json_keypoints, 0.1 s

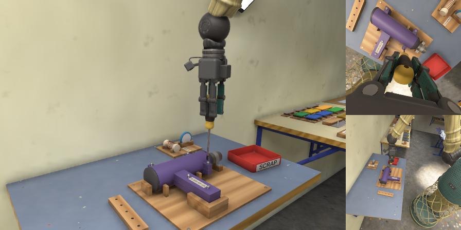R 535 -508 233, -2 1 -100, -21 -98 0, 31. Base. Camera 344 240 411, 38 -89 -25, -92 -39 1
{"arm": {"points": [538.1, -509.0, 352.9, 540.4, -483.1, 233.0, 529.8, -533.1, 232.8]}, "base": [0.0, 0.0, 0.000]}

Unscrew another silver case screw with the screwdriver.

{"arm": {"points": [537.1, -509.6, 352.5, 549.8, -490.5, 232.8, 522.5, -522.4, 232.2]}}
